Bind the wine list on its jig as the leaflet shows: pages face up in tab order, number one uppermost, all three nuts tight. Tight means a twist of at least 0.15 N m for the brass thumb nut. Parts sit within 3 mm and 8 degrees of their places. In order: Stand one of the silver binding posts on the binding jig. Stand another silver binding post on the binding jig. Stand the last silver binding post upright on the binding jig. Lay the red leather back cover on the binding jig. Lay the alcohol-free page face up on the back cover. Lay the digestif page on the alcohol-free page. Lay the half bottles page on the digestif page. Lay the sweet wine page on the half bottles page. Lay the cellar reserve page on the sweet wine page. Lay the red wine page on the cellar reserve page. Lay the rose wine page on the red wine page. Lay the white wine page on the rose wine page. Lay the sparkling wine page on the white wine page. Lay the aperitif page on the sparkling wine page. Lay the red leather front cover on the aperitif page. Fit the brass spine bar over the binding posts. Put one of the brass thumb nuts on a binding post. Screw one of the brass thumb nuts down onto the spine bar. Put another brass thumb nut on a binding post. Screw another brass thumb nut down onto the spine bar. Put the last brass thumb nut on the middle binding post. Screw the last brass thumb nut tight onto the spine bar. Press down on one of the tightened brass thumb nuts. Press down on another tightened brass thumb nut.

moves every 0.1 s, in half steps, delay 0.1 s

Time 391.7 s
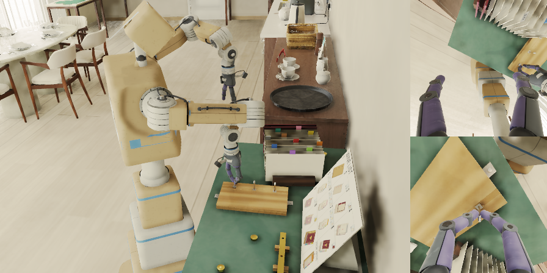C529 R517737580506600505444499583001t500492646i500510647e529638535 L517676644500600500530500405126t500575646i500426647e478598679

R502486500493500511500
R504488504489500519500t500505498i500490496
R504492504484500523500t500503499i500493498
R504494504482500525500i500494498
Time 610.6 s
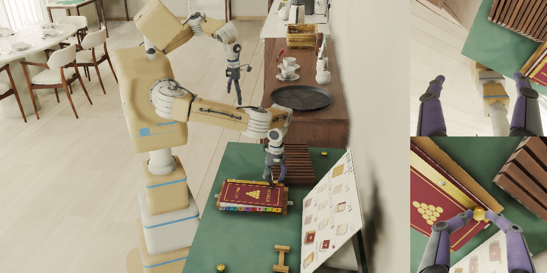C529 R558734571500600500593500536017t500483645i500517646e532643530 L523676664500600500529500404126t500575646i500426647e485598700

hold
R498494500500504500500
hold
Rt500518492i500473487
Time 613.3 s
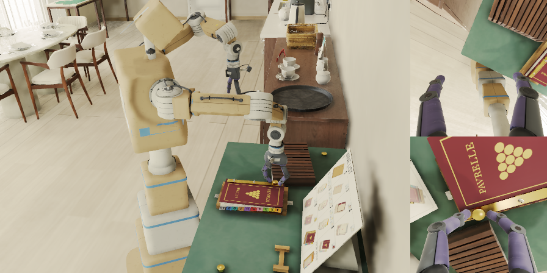C529 R558734571500600500410500544029t500477646i500523646e535631534 L523676664500600500529500404126t500575646i500426647e485598700

R496496500500388500500e503498510
R498496500500388500500e500506504
R498498500500386500500e498506504
R498496500500386498500e500504504
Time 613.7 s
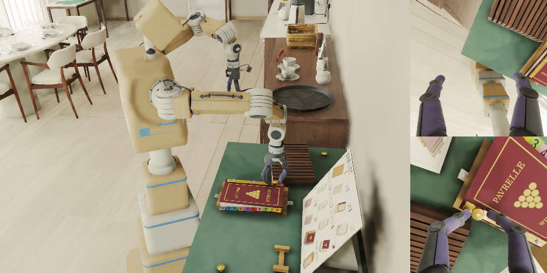C529 R558734571499600500407500464029t500477646i500523646e535629535 L523677664500600500529500404126t500575646i500426647e485598700

R496498500500388498500
R496498500500386500500e500502506
R498496500500386500500e500508502
R498496500500388500500
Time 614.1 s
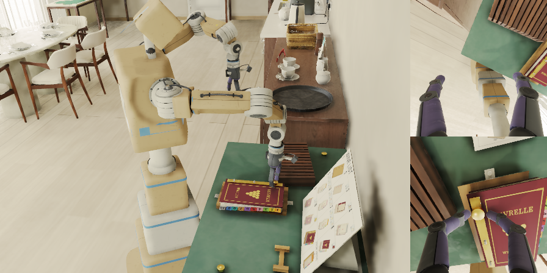C529 R558734571500600500464500407029t500477646i500523646e535629536 L523677664500600500529500404126t500575646i500426647e485598700

R498496500502386498500e502502502
R496496500502386500500
R496496500500394500500
R498496502500432498500
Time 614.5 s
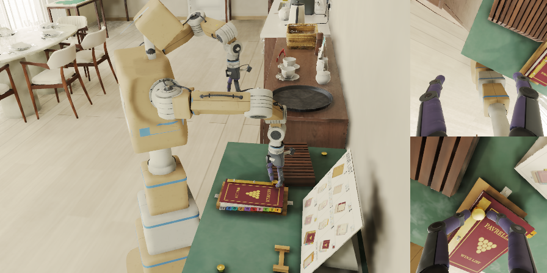C529 R558734571500600501544501410029t500477646i500523646e535629535 L523677664500600500529500404126t500575646i500426647e485598700

hold
R496496500500496500500
hold
hold
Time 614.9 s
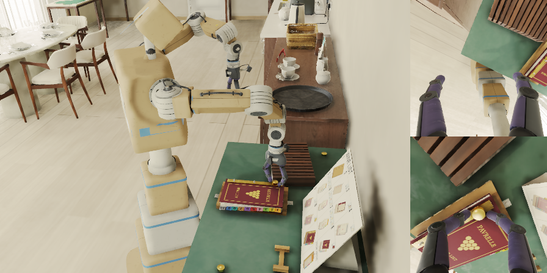C529 R558734571500600500569500428029t500477646i500523646e535627536 L523676664500600500529500404126t500575646i500426647e485598700

Rt500504501i500496501
R498498500
Rt500504500i500496500
Rt500506500i500494500
Rt500501500i500494500
Rt500505498i500493497
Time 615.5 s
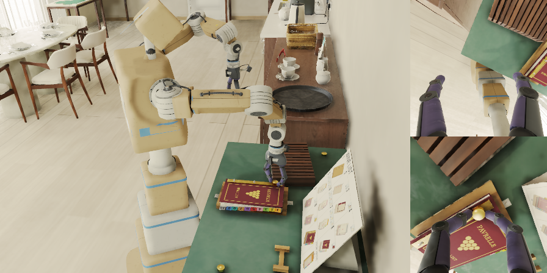C529 R558734571500600500569500427021t500481647i500519647e535627536 L523676664500600500529500404126t500575646i500426647e485598700

Rt500515493i500479490
Rt500524488i500468482
Rt500526487i500465480
hold
hold
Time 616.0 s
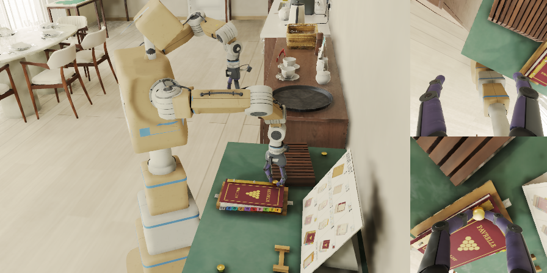C529 R558734571500600500569500427018t500483645i500517646e535627536 L523677664500600500529500404126t500575646i500426647e485598700

hold
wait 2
R498496500500508500500
R498496502500546500500
R496496502500588500500
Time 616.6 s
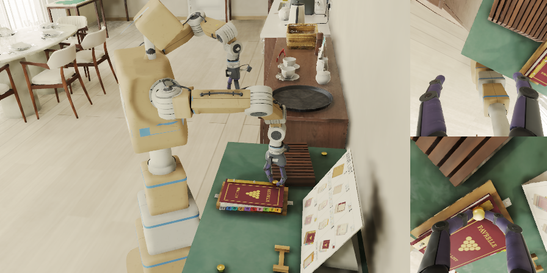C529 R558734571500600500564500424017t500483645i500517646e535627536 L523676664500600500529500404126t500575646i500426647e485598700

R496496500500608500500
R498496500500614500500
R498496500500614500500
R498494500500612500500
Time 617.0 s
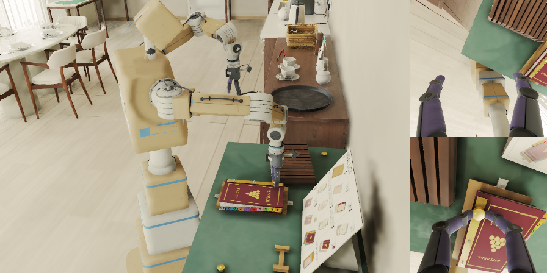C529 R559734571500600501491501400017t500483645i500517646e535632534 L523676664500600500529500404126t500575646i500426647e485598700

R498496500500612500500
R496496500498614500500
R496494500498614500500
R496496500500612500500
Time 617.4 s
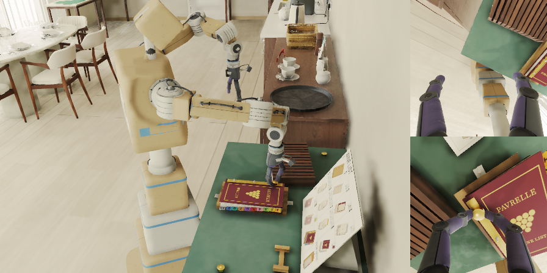C529 R558734571500600500420500440017t500483645i500517646e534636532 L523676664500600500529500404126t500575646i500426647e485598700

R496496500500612500500
R496494500500614500500
R496494500500610500500e498510502
R496496500500614500500
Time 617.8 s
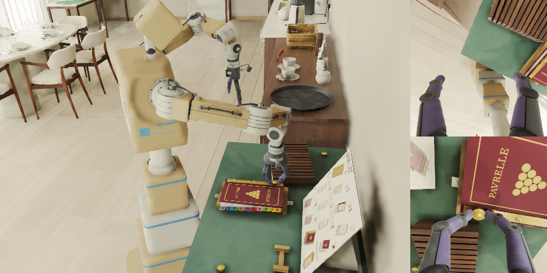C529 R558734571500600500402500517017t500483645i500517646e533641530 L523677664500600500529500404126t500575646i500426647e485598700

R496496500500616502500e501508508
R496494500500612502500
R496494500500614500500e503502508
R496496502500614500500e500498504
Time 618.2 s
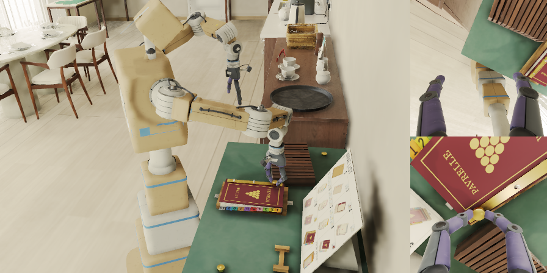C529 R558734571500600500447499585017t500483645i500517646e532643530 L523677664500600500529500404126t500575646i500426647e485598700

R496494502500614500500e503496508
R496494500500614500500
R498494500500614500500e500500504
R496494500500614500500e503498508
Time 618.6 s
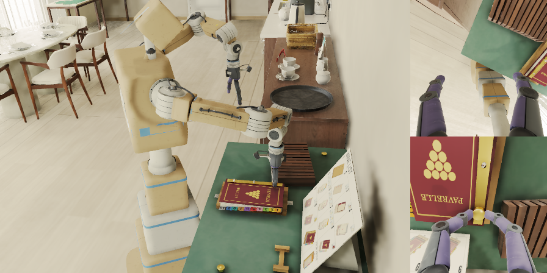C529 R558734571500600500527500596017t500483645i500517646e532643530 L523677664500600500529500404126t500575646i500426647e485598700

R496494502500612500500e503496508
R496494502500614500500
R496494502500614500500e501508508
R496494500500604500500
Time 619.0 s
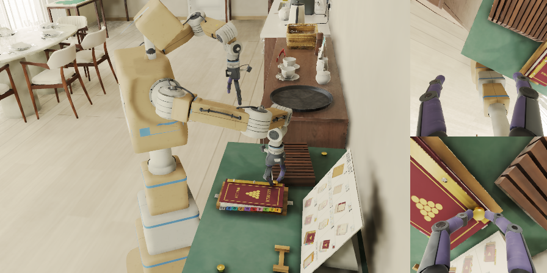C529 R558734571500600500590500544017t500483645i500517646e532643530 L523677664500600500529500404126t500575646i500426647e485598700

R498494500500566500500
R498494500500524500500
hold
hold
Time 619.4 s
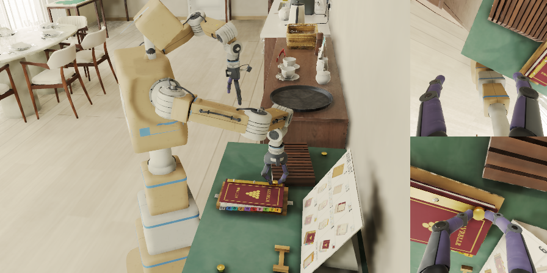C529 R558734571500600500600500506017t500483645i500517646e532645530 L523676664500600500529500404126t500575646i500426647e485598700

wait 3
R496492500
hold
hold
Rt500513495i500481492
Rt500501500i500499500
R496490502t500498500i500502500
Rt500496500i500504500
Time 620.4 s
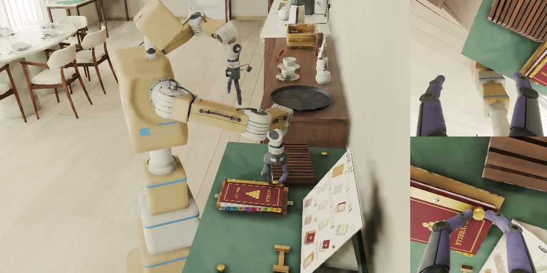C529 R558734571500600500600500506020t500482646i500519647e532645529 L523676664500600500529500404126t500575646i500426647e485598700

hold
hold
R498498500t500499500
Rt500499500i500501500
R496498500500474500500t500499500e505486508
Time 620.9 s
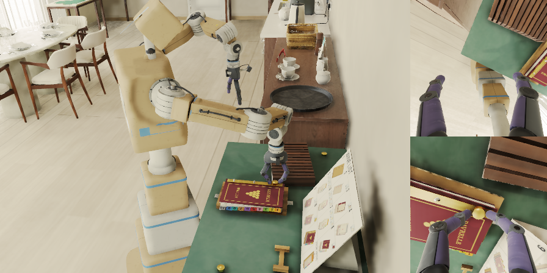C529 R559733571500600500600500506027t500478646i500522646e532644530 L523676664500600500529500404126t500575646i500426647e485598700

R496496500500430500500t500499500i500501500
R498496500500400500500t500499500e507476512
R496496502500392500500
R496496502500388500500
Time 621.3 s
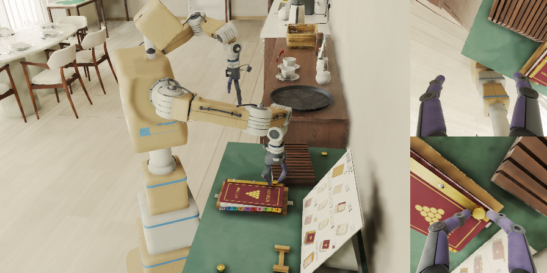C529 R558734571500600500588500548029t500477646i500523647e533641530 L523677664500600500529500404126t500575646i500426647e485598700

R496496500500386500500
R498496500500388500500
R498496500500388500500
R498496500500388500500
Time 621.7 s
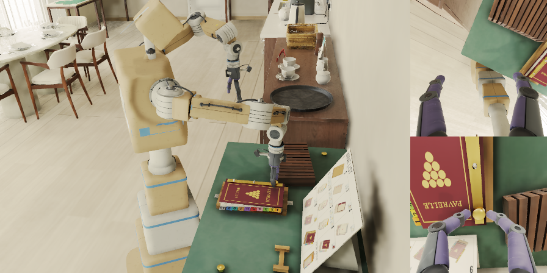C529 R558733571500600500524500597029t500477646i500523647e534637531 L523677664500600500529500404126t500575646i500426647e485598700

R496498500502386500500
R496496500502388500500e505478514
R496496500500388498500
R498496502500386498500
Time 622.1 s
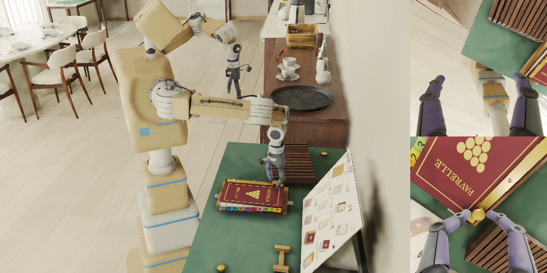C529 R558734571499600501445499584030t500477646i500523647e534633532 L523676664500600500529500404126t500575646i500426647e485598700

R496496500500388500500
R498496500500388500500
R496496500500386498500e503498508
R498496500500388498500
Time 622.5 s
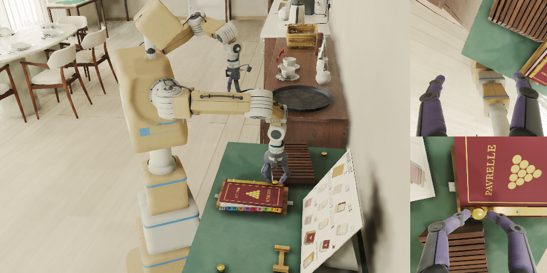C529 R558734571499600500401499515030t500477646i500523647e535629535 L523677664500600500529500404126t500575646i500426647e485598700

R498498498500388500500e500502506
R498496500500386500500e500506504
R496496500500388498500
R498496500500388498500e500500506
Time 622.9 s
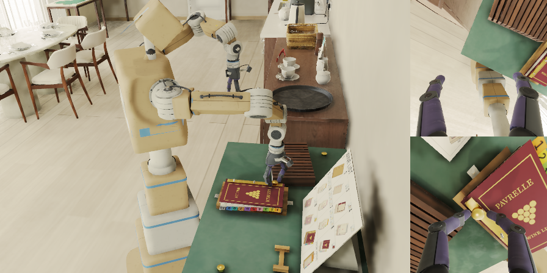C529 R558734571499600500423500437030t500477646i500523647e535629535 L523677664500600500529500404126t500575646i500426647e485598700

R496498502500388500500e500506506
R496498500500390500500e502504506
R498496500500388500500e498506502
R498496500500388500500
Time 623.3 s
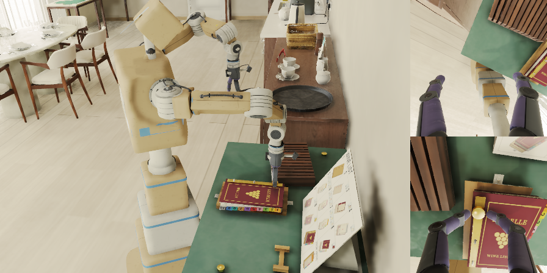C529 R558734571500600500495500400030t500477646i500523647e535629535 L523677664500600500529500404126t500575646i500426647e485598700

R498496500500386500500e501500508
R498496500502410500500
R496498500502456500500
hold
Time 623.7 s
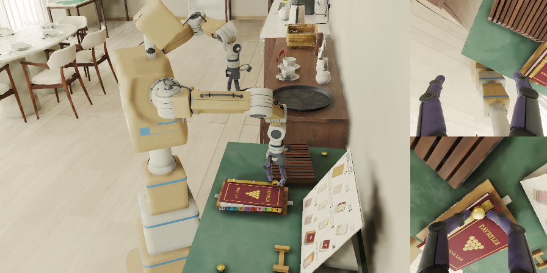C529 R558733571499600500565501424030t500477646i500523647e535628535 L523676664500600500529500404126t500575646i500426647e485598700

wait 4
R498498500
hold
R496498500
hold
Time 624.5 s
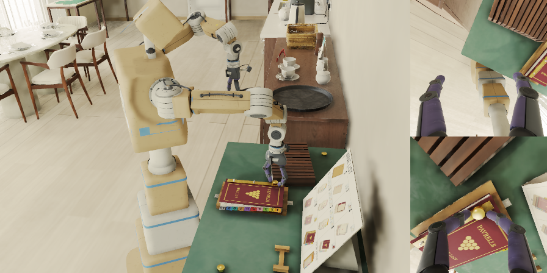C529 R558734571500600501569501427030t500477646i500523647e535628535 L523676664500600500529500404126t500575646i500426647e485598700

hold
Rt500505500i500495500
R498498502
Ri500495500
Rt500500501i500499500
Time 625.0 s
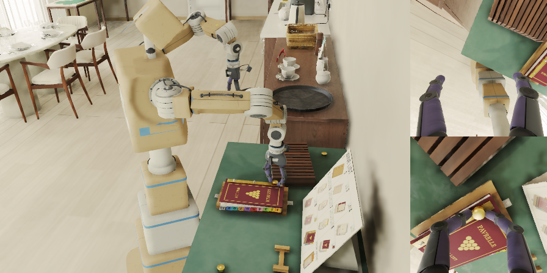C529 R558734571500600501569501427023t500480646i500520647e535629535 L523676664500600500529500404126t500575646i500426647e485598700

Rt500509497i500486495
Rt500519492i500473487
Rt500525487i500464480
hold
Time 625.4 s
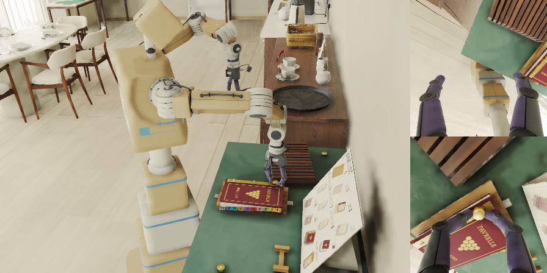C529 R558734571500600501569501427019t500482646i500517646e535629535 L523677664500600500529500404126t500575646i500426647e485598700

Rt500524488i500465481
hold
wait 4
R498496500500524500500
R498496500498568500500
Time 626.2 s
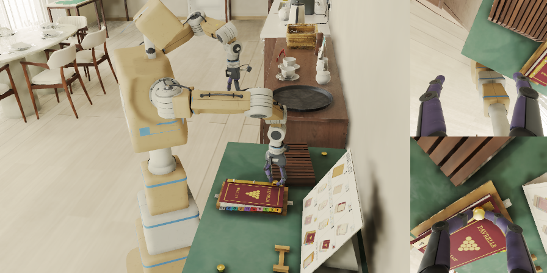C529 R558734571500600501569501427018t500483645i500517646e535629535 L523676664500600500529500404126t500575646i500426647e485598700

R498496500498600500500
R496496500500612500500
R498496500500612500500
R498496500500614500500
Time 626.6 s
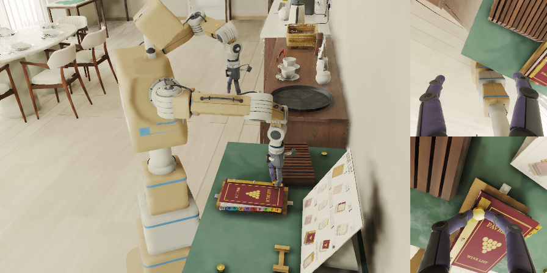C529 R558734571500600500513500401018t500483645i500517646e534632533 L523676664500600500529500404126t500575646i500426647e485598700

R496496500500614500500
R496496500498614500500
R496494500498614500500
R496494500500612500500
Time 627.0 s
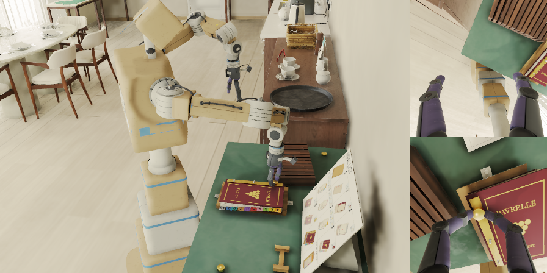C529 R559734571500600501435500424018t500483645i500517646e534637531 L523676664500600500529500404126t500575646i500426647e485598700

R496496500500614500500
R496496500500612500500
R496494500500612500500
R496494500500614500500e500508504
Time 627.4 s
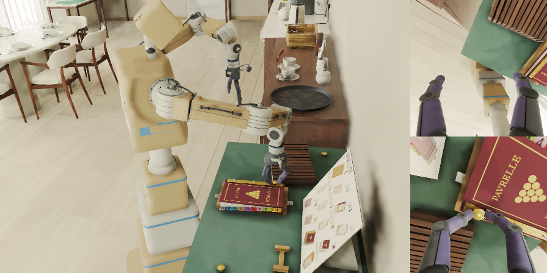C529 R559734571500600501400500497018t500483645i500517646e533641530 L523676664500600500529500404126t500575646i500426647e485598700

R496496500500614502500e503500508
R496494502500610502500e503498510
R496494502500612500500e503496508
R496496502500612500500
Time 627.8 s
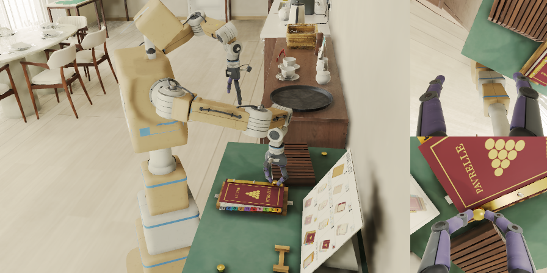C529 R559734571500600501431499572018t500483645i500517646e533642530 L523676664500600500529500404126t500575646i500426647e485598700

R496494500500612500500e503502508
R496494500500612500500e503498508
R496494502500612500500e503498508
R496494502500616500500e500502506
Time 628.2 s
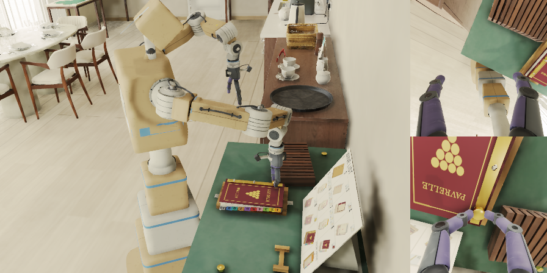C529 R559734571500600500506500600018t500483645i500517646e533642530 L523676664500600500529500404126t500575646i500426647e485598700

R496494502500614500500e500502506
R498494500500612500500e500500506
R498494500500616500500e503498508
R496494502500612500500
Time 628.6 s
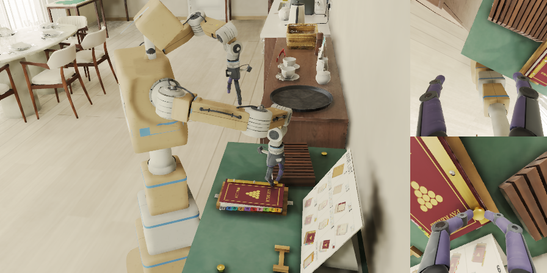C529 R559734571500600500578500562018t500483645i500517646e533643530 L523676664500600500529500404126t500575646i500426647e485598700

R496494502500586500500
R498494500500544500500
hold
R496494502500502500500
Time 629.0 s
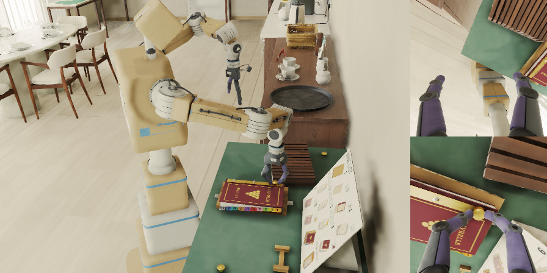C529 R559734571500600500600500507018t500483645i500517646e532644530 L523676664500600500529500404126t500575646i500426647e485598700

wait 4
R496492502
hold
hold
Rt500518492i500473487
Rt500506498i500490497
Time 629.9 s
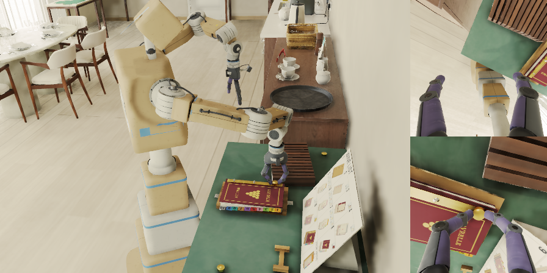C529 R558734571500600500600500506018t500483645i500517646e532644530 L523676664500600500529500404126t500575646i500426647e485598700

R496492502t500499500i500501500
Rt500497500i500503500
Rt500497500
hold
hold
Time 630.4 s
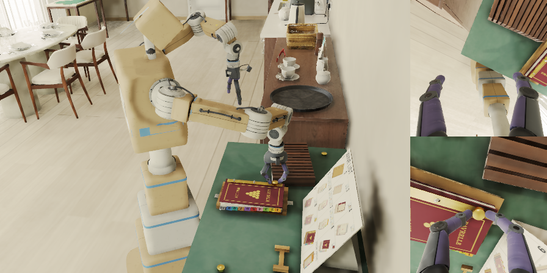C529 R558734571500600500600500506025t500480645i500521646e532644530 L523676664500600500529500404126t500575646i500426647e485598700

hold
R498496500500492500500
R498496500500454500500t500499500i500502500
R496496500500412498500t500498500
R496496500500392498500e507480510
